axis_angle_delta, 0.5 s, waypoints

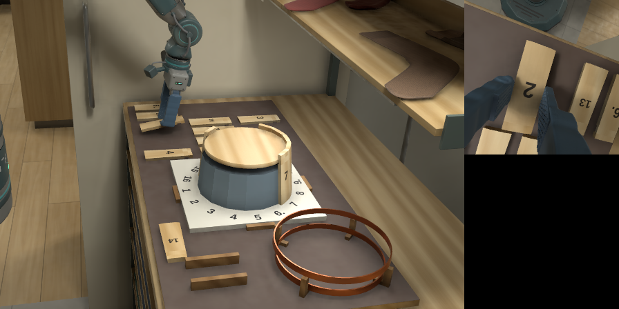R 556 176 54, -20 6 -98, -11 99 9, 37. Base. Camera 481 -1285 701, 16 87 -46, 99 -15 5

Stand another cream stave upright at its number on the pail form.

position: 1.0 -13.8 3.6; rotation: -0.14 -0.96 0.24 32.7; gripper: 2.7
base: 0.0 0.0 0.0
